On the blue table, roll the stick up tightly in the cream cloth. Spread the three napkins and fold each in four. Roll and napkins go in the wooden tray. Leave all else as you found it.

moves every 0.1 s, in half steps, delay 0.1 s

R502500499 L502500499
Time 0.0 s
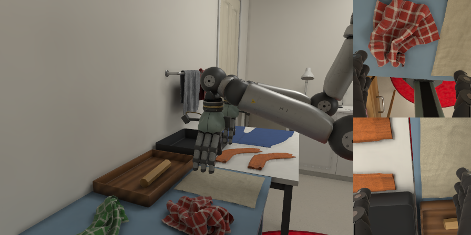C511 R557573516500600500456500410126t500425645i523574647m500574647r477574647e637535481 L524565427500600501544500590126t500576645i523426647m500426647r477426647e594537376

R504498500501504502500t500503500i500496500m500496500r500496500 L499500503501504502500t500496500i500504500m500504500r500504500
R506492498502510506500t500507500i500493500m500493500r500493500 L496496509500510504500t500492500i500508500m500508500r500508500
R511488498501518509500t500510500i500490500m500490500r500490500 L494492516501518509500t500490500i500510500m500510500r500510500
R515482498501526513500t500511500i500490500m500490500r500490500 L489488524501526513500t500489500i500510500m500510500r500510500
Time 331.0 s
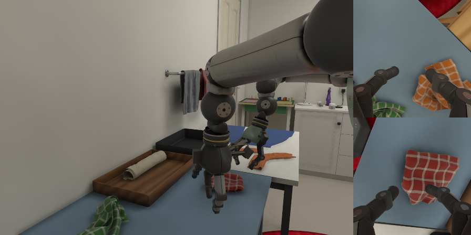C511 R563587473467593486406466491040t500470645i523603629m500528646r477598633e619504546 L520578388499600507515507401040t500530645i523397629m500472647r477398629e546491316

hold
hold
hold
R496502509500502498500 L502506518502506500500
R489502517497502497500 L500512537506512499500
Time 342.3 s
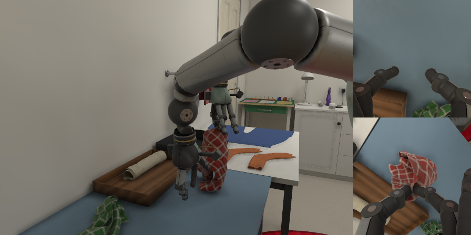C511 R536548473500600500530500405000t500491645i523585643m500508646r477586642e601458506 L506583412508598515457517412040t500530645i523397629m500472647r477398629e534488339

R495450478500518500500e503468458
R496458482500514500500e506472462
R497470486500510500500e506478468
R500482490500506500500
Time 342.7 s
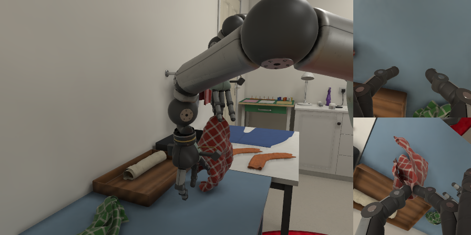C511 R534537469500600500518500402000t500491645i523585643m500508646r477586642e603451499 L506583412508598515457517412040t500530645i523397629m500472647r477398629e534488339

R501492496500504500500
hold
R502500502
hold
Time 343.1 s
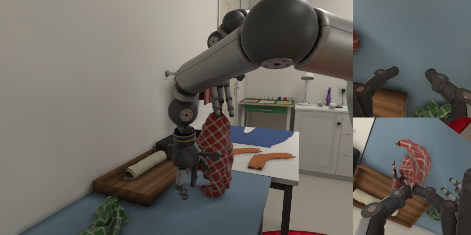C511 R533535468500600500515500401000t500491645i523585643m500508646r477586642e603451497 L506583412508598515457517412040t500530645i523397629m500472647r477398629e534488339

hold
hold
R504502501
R507502503
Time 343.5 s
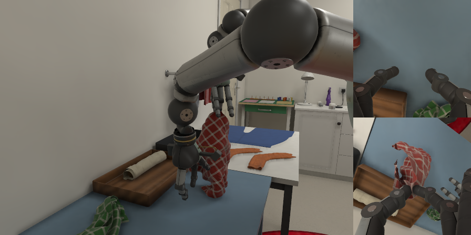C511 R533535468500600500515500401000t500491645i523585643m500508646r477586642e603451497 L506583412508598515457517412040t500530645i523397629m500472647r477398629e534488339

hold
hold
hold
hold
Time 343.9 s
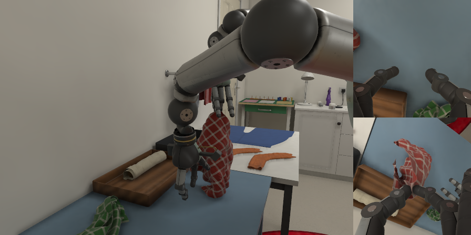C511 R534535468500600500515500401000t500491645i523585643m500508646r477586642e603451498 L506583412508598515457517412040t500530645i523397629m500472647r477398629e534488339

hold
hold
hold
hold
